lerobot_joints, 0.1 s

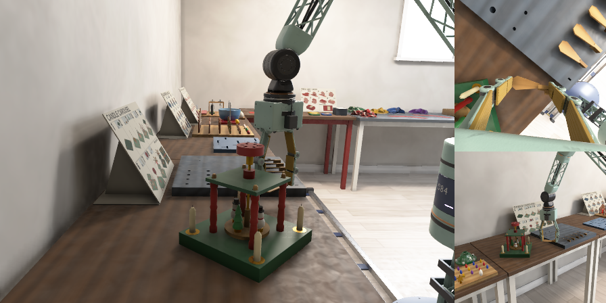R joints -7 42 112 -2 27 66, 731 80 70, -2 -2 -100, -84 -54 2, 102. Torso joints 149. Camera 917 1035 381, -4 -97 -22, -100 3 3
{"j1.pos": -6.9, "j2.pos": 41.8, "j3.pos": 112.2, "j4.pos": -2.0, "j5.pos": 27.1, "j6.pos": 66.2, "grip.pos": 58, "t1.pos": 148.7}

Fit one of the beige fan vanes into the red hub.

{"j1.pos": -3.3, "j2.pos": 40.9, "j3.pos": 110.3, "j4.pos": -2.1, "j5.pos": 30.4, "j6.pos": 55.5, "grip.pos": 55, "t1.pos": 148.6}
